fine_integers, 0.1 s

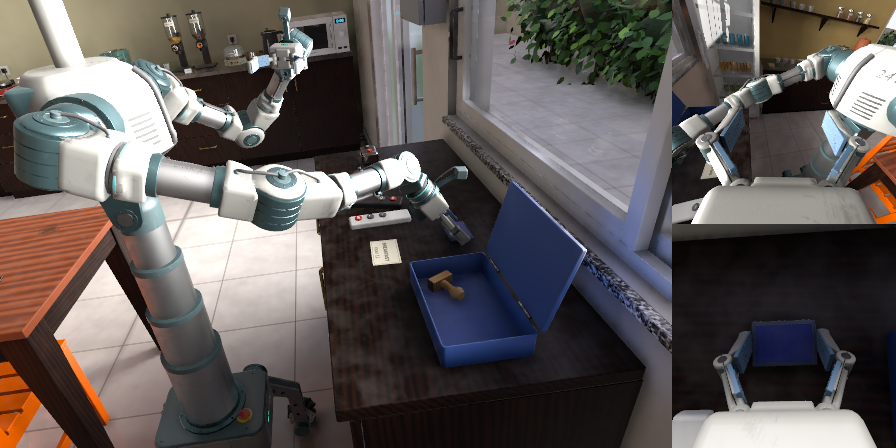R 730 -42 22, 60 -1 -80, -2 -100 -1, 79. L 354 133 412, -29 -96 -7, -96 28 9, 96. Camera 425 -899 582, 2 87 -50, 99 -9 -12
72998,-4232,2168,-29792,373,-9951,7872,35367,13321,41173,10900,-13272,8977,9600

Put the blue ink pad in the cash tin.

71874,-5892,5129,-29786,371,-9923,6798,35298,13275,41203,10908,-13295,8980,9600
